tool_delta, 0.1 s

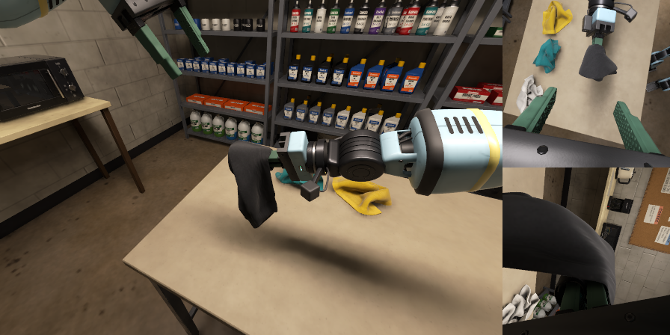R 8 254 362, -89 29 36, -40 -87 -28, 4. L -109 55 382, 49 87 3, -41 26 -88, 75. Base. Head -6 37. Camera 1352, 0 61 80, 100 0 0

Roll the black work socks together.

R500500500500500500496 L500500500
